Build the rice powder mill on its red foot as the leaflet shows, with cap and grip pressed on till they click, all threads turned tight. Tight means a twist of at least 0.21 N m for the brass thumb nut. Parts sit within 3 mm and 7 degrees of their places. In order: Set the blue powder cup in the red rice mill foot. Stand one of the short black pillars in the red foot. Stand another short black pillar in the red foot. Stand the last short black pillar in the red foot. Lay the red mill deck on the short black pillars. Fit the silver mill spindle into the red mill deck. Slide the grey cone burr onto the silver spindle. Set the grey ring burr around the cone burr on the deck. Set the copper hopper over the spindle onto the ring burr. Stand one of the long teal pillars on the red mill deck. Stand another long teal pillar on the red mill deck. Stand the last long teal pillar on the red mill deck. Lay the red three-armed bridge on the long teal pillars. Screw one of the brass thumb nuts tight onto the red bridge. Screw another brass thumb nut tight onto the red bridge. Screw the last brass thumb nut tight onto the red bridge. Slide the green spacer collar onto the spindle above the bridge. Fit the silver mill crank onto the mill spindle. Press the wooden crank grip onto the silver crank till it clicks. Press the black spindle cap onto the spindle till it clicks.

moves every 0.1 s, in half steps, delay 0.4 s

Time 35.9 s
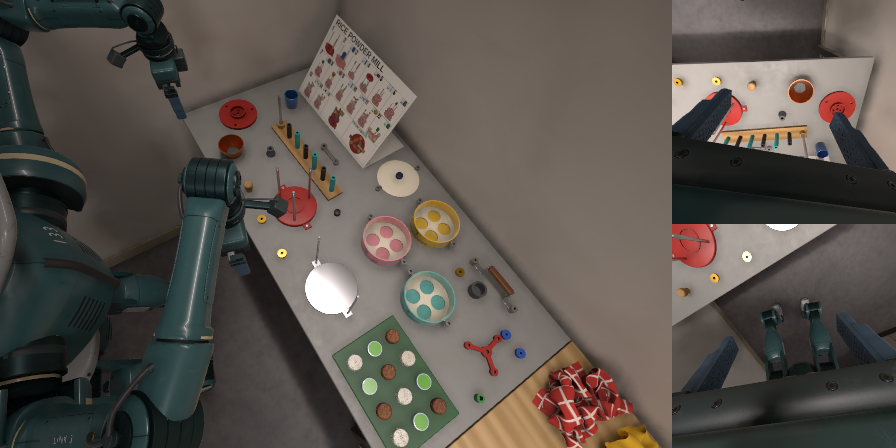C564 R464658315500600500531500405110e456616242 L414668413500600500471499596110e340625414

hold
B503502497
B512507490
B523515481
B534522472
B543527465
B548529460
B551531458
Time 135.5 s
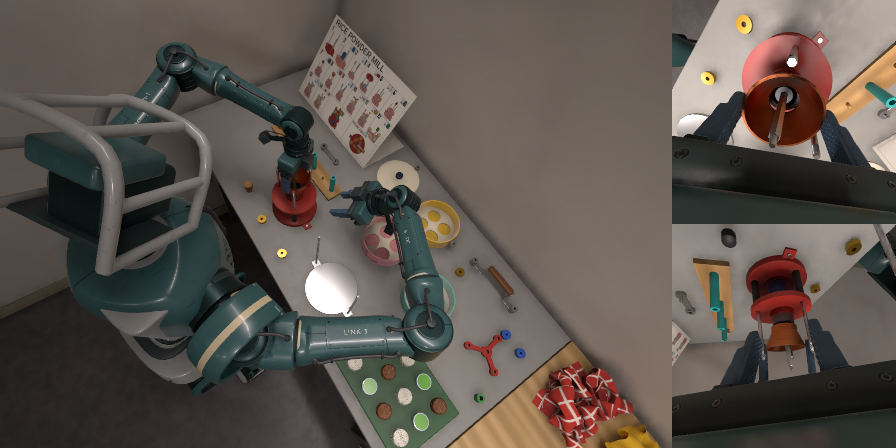C564 R516710368438571532455501411052e550658276 L485715389494599491546511588083e419652421

L497504496511500494500e500484498
L499504496513500494500
L500506498511500494500
L500508498
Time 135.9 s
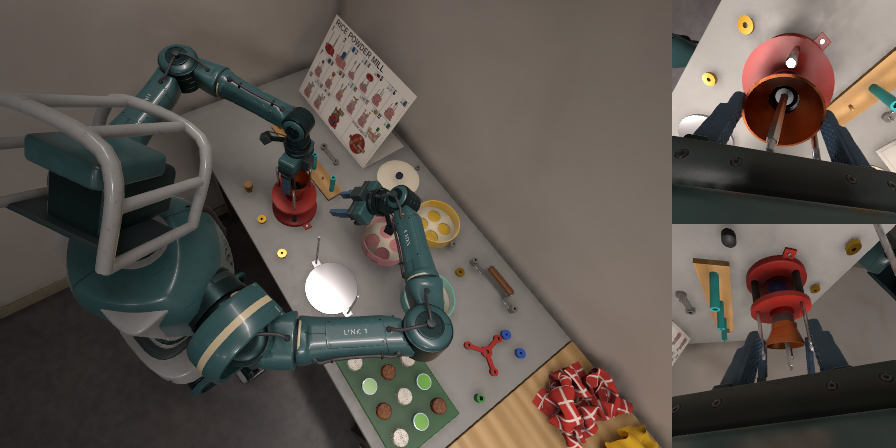C564 R516710368438571532455501411052e550658276 L485716388495600492546509588083e419652421

L498504500
hold
hold
L500500500
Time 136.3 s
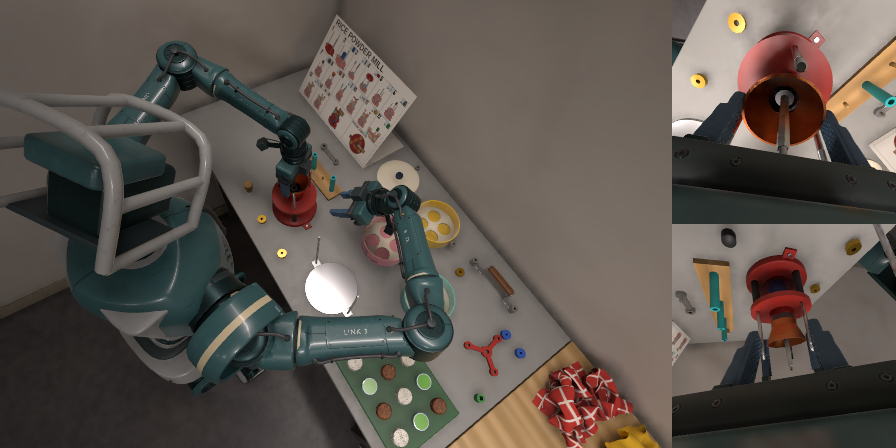C564 R516710368438571532455501411052e550658276 L485717388499600500547500588083e419650421

hold
L500500500500500500510
L500500500500500500509
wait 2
L500496500
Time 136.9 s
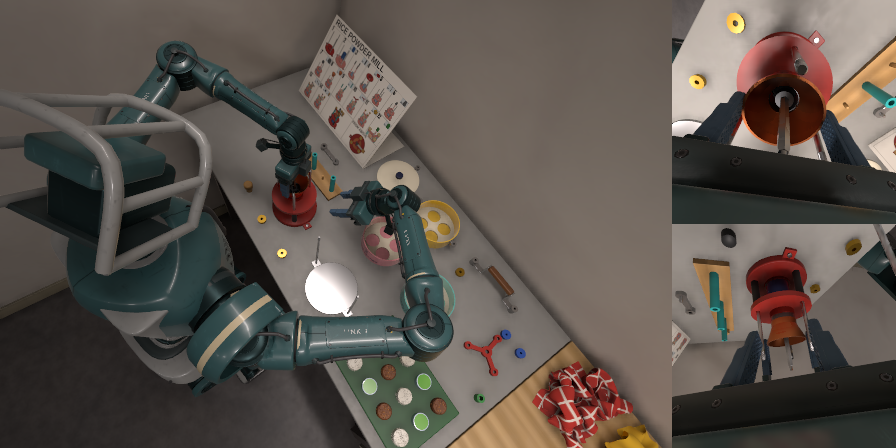C564 R516710368438571532455501411052e550658276 L484717388499600500547501589084e419650421

L500476500
L502450500
L505424503
L511408506500496500460
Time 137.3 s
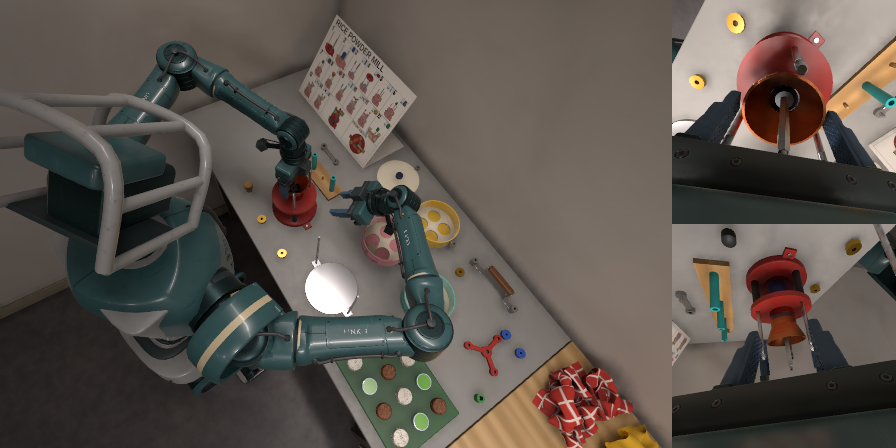C564 R516710368438571532455501411052e550658276 L484717388499600500547501589092e419650421

L531416515500490500460e514458484
L553440526500484500460
L573476537502478500460
L586508543502476500467
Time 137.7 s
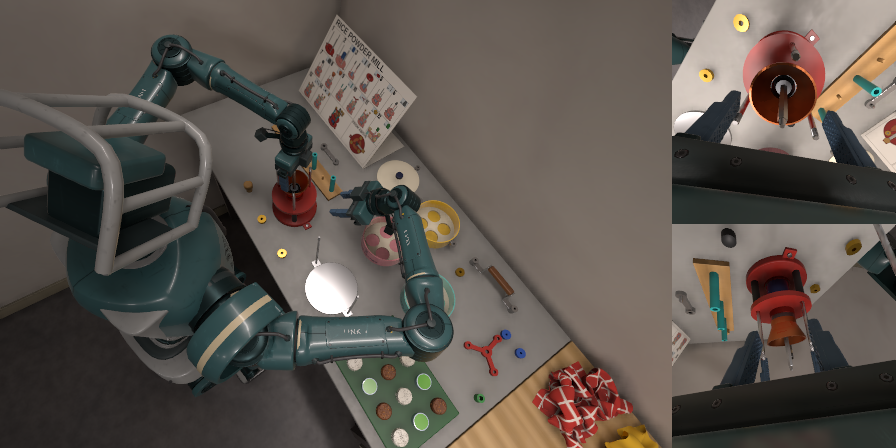C564 R516710368438571532455501411052e550658276 L485703388499600500546500589088e418644420

L586534545502476500500
L580554542502476500500
L564576534502480498500e556540469
L547592525502486498500
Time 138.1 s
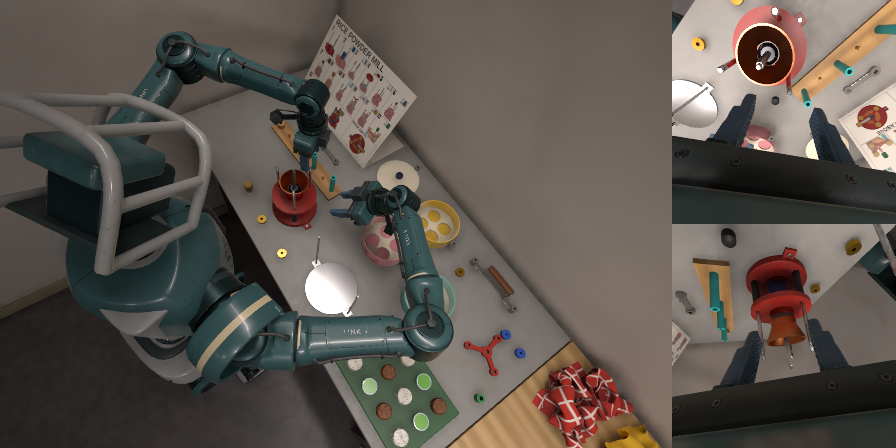C564 R516710367438571532455501411052e550657276 L500696395499600500532500595052e428642414

L525600514
L511600506
L502578502500498500500
L500552500
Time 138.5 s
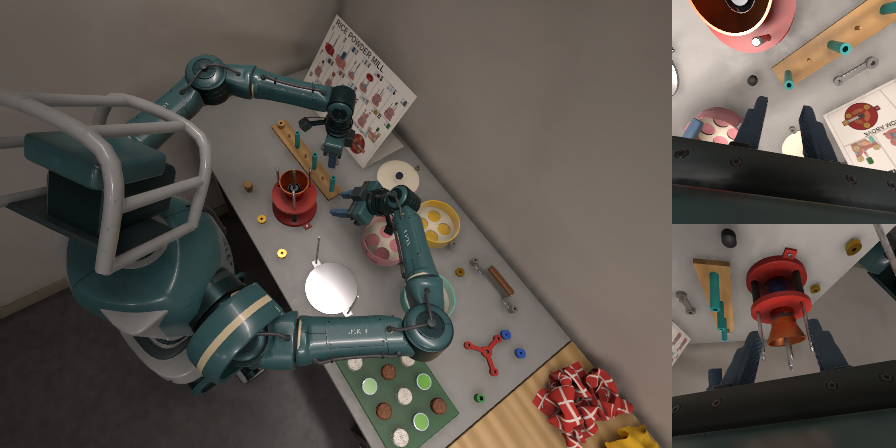C564 R516710367438571532455501411052e550658276 L514710403499600500518500598037e440650408

L500526500
L500510500
hold
hold
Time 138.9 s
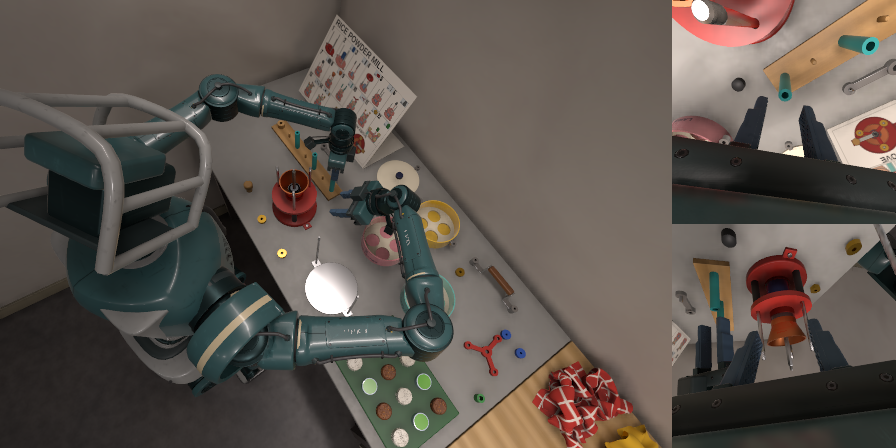C564 R516710368438571532455501411052e550657276 L515726403499600500516500599037e442660407

L500514502
L500528502
L500536500e502510498
L500534500502500498500
L500528500
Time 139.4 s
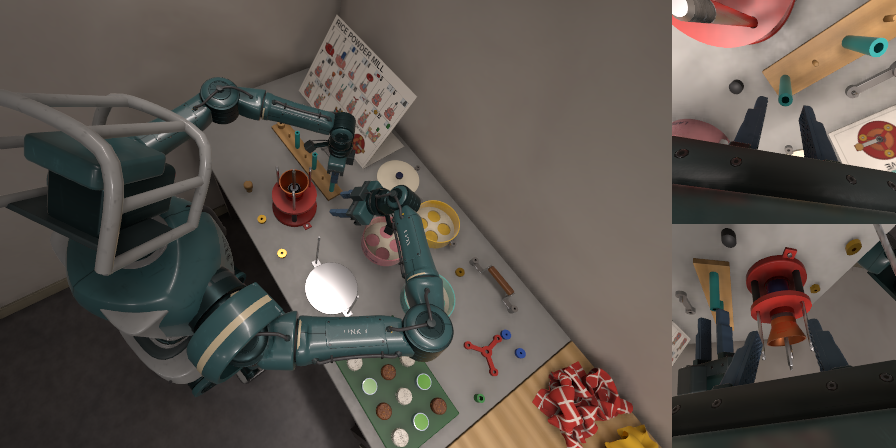C564 R516710367438571532455501411052e550658276 L515728403500600500516500599037e442661407

L500524500
L500516500
L500506500
hold
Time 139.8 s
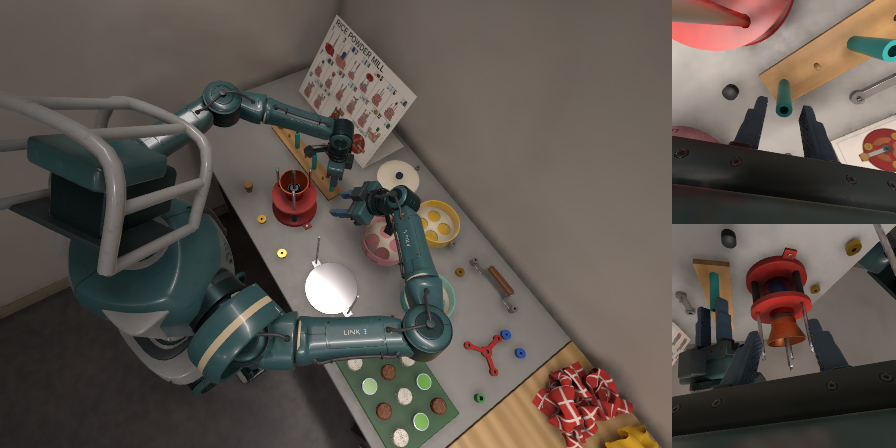C564 R516710367438571532455501411052e550658276 L515735404500600501516499599037e442664406

L500500500500500500463
hold
hold
L500500498
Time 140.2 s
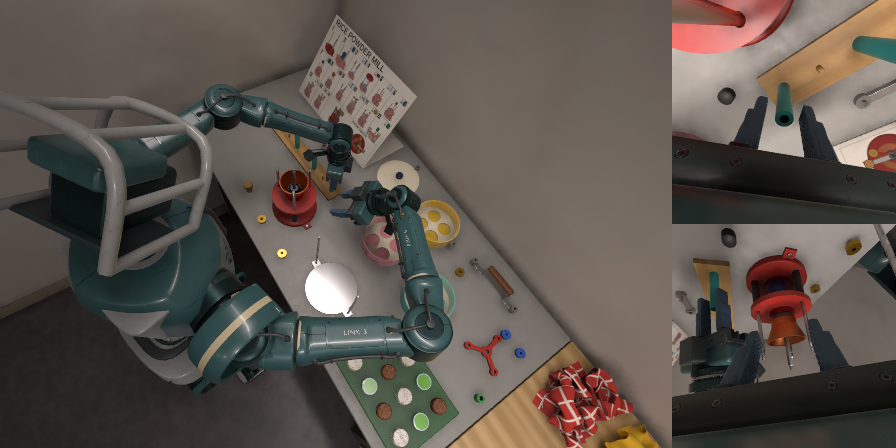C564 R516710367438571532455501411052e550658276 L515738404500600501516499599037e442665406

hold
hold
hold
hold
hold
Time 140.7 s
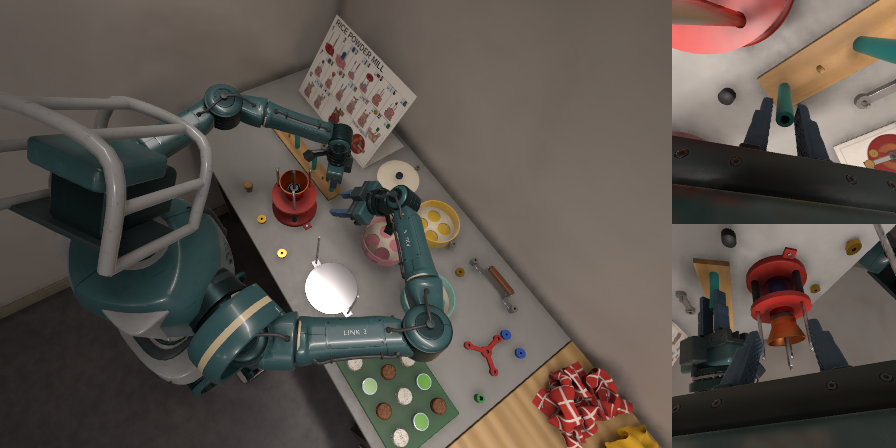C564 R516710368438571532455501411052e550658276 L515738404500600501516499599017e442665406

hold
L500476500
L500450500
L500424500
L500408500
L500398500e498442498
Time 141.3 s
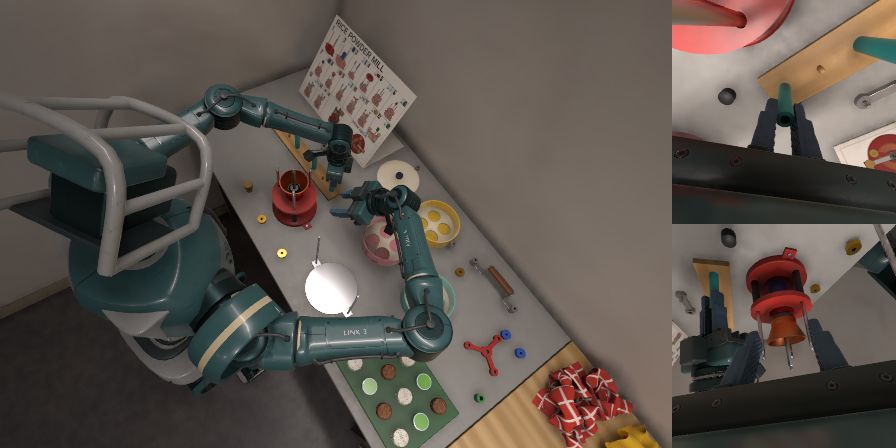C564 R516710368438571532455501411052e550658276 L515737404500600501516499599016e442664406

L498398498498498502500
L489400494500488502500
L478402491500476500500
L463412486500460500500
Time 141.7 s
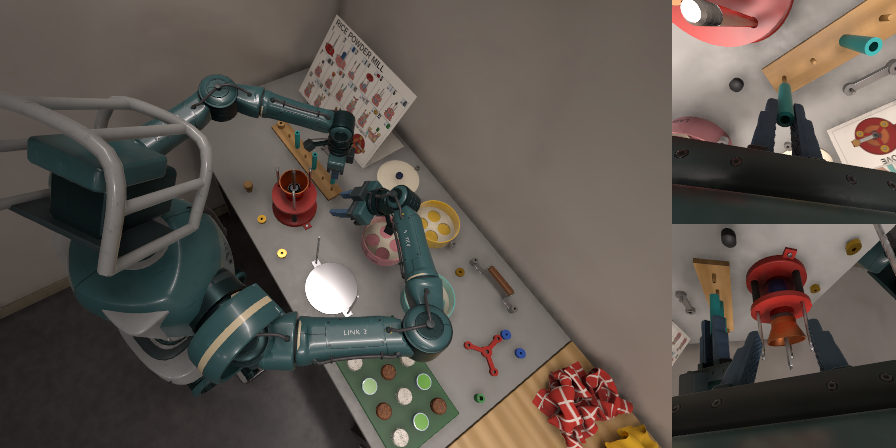C564 R516710368438571532455501411052e550658276 L515720404501600501516499599016e441655407

L452428479500446500500e456448517
L446444476500440500500e452450518
L446458476500438500500e454460516
L454476481498446500500e460474515
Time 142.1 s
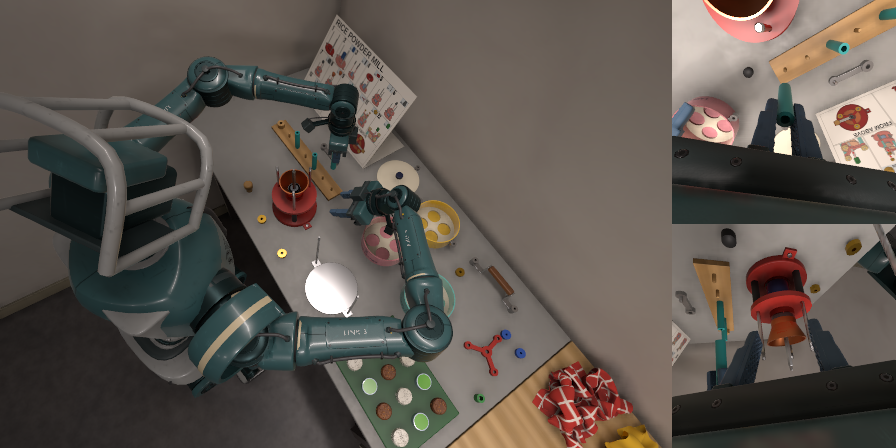C564 R516710367438571532455501411052e550658276 L512699402500600501504499600016e436644409

L465492485498458500500e471484511
L478512491500474500500
L489528494500488502500
L496522499
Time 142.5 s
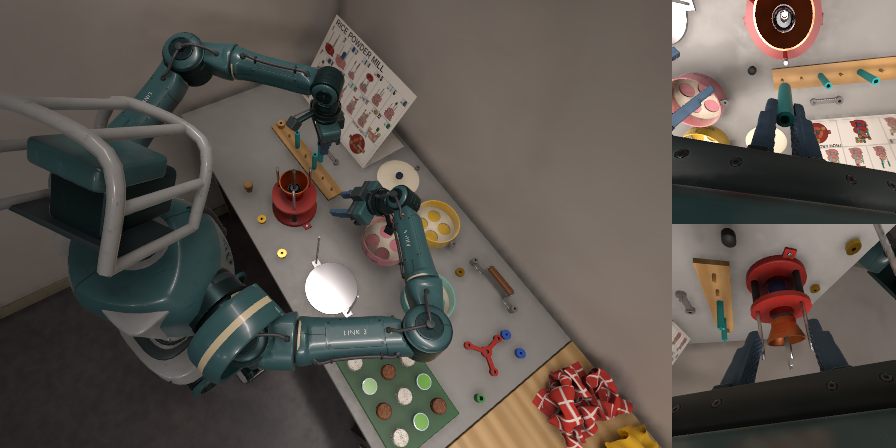C564 R516710367438571532455501411052e550658276 L501688397500600502461498592016e426635412

hold
hold
hold
L502504500498500500500
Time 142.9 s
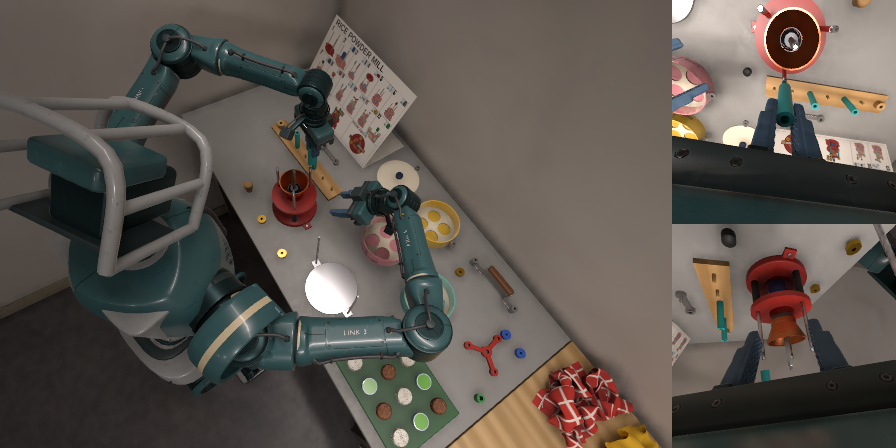C564 R516710367438571532455501411052e550658276 L496691395499600502446498584016e424635414

L502508502
L502510502498498502500
L502512502499498504500
L502514500497500505500
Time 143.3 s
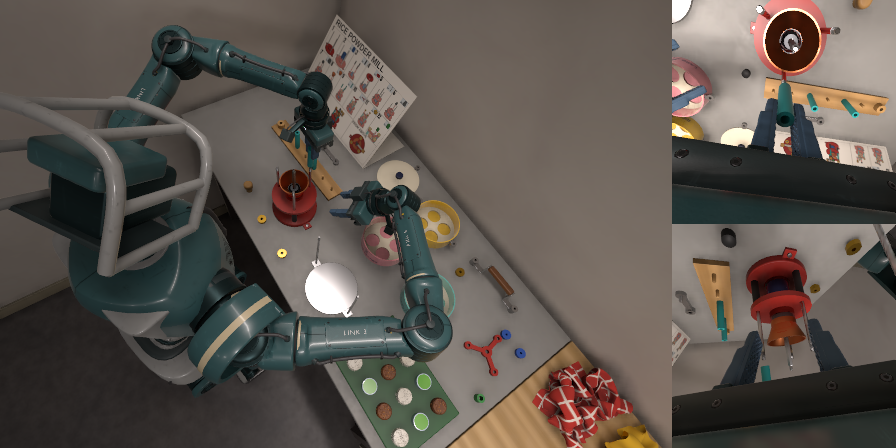C564 R516710367438571532455501411052e550658276 L496691395499600501446499584016e424636414

L502514502497500505500
L502516502
L502518502
L502518500
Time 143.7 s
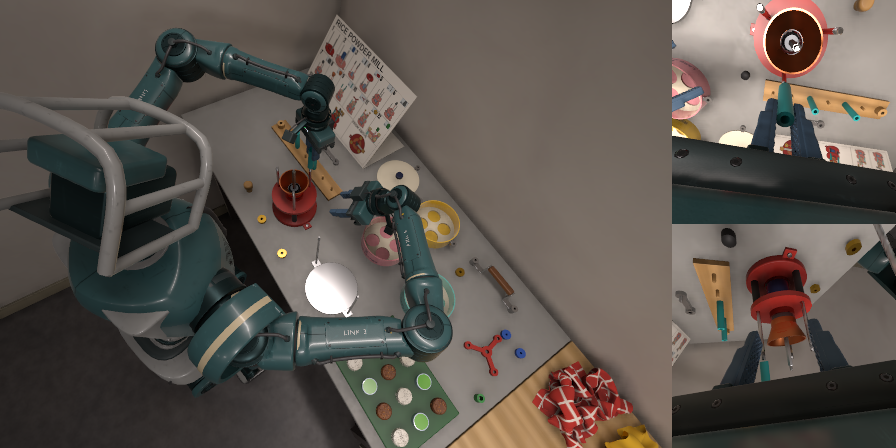C564 R516710367438571532455501411052e550658276 L497694396497600499446499584016e426637414

L500516500
L498516498503500493500
L495512497507500491500
L495506497505500493500
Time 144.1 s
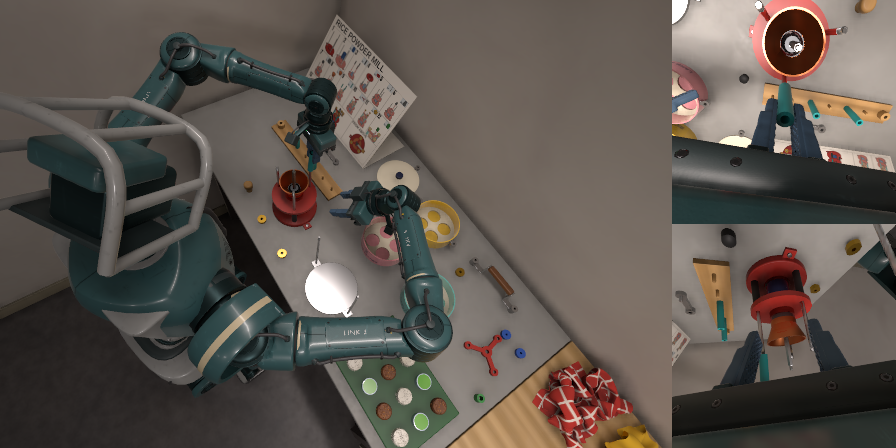C564 R516710367438571532455501411052e550658276 L497697396495600499446499584016e427639414

hold
hold
hold
L500522500
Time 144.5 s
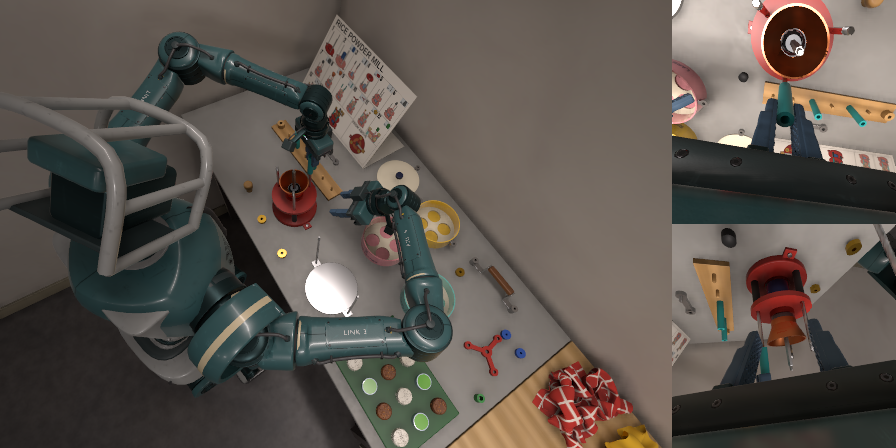C564 R516710368438571532455501411052e550658276 L497700395500600502446499584016e425640415

L500544500e503516504
L500562500e507520503
L500566500
L500560500
L500548500
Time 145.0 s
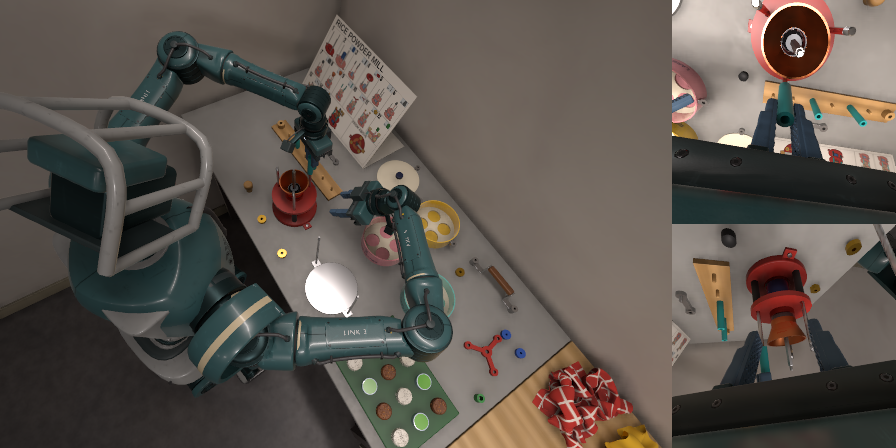C564 R516710367438571532455501411052e550658276 L497703395500600502446499584016e425642416

L500532500
L500518500
L500506500
L500502500
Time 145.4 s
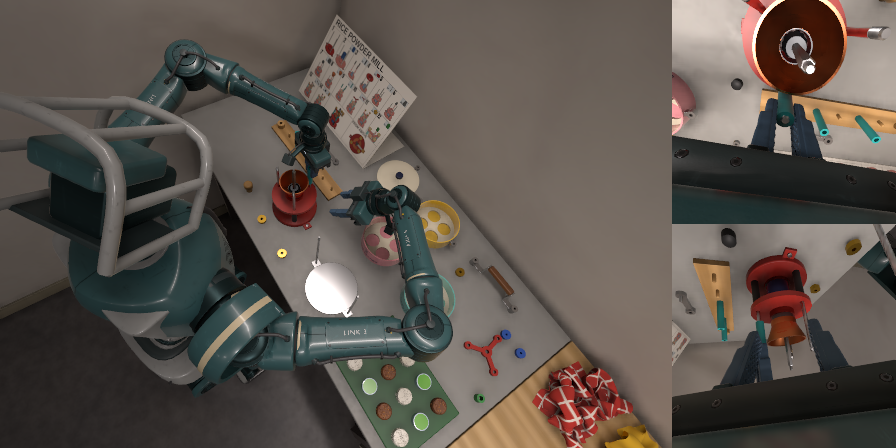C564 R516710368438571532455501411052e550658276 L497716396500600501446499584016e427647416

hold
hold
L500500500500500500510
L500500500500500500509
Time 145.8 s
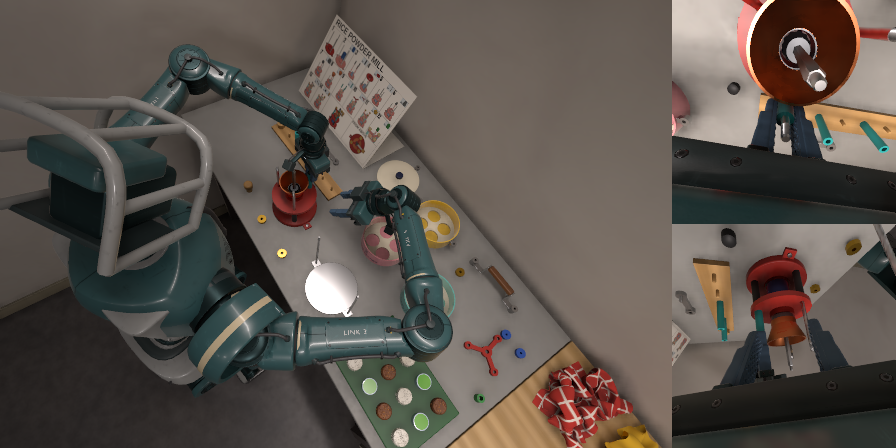C564 R516710367438571532455501411052e550658276 L497719395500600502446499584016e427648416

hold
hold
L500488500
L500464500
L500440500
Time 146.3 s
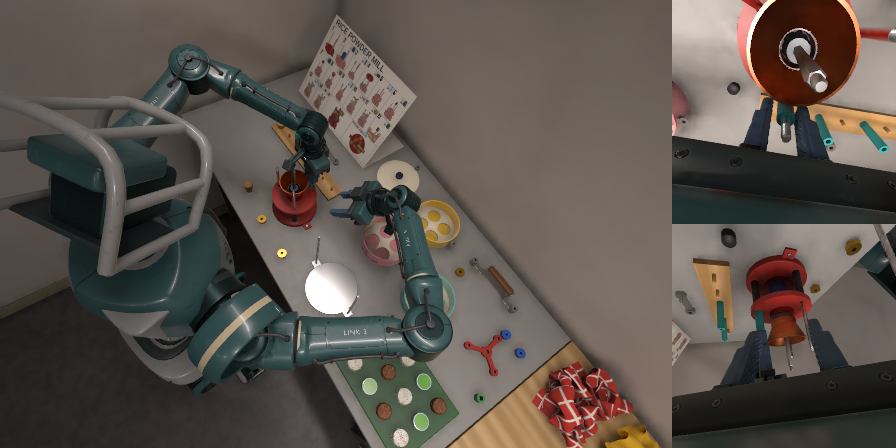C564 R516710368438571532455501411052e550658276 L497719395500600502446499584025e427648416

L500424500e491460493
L501420504500502500500e491456491
L501424506500506500500
L501450520498516500512
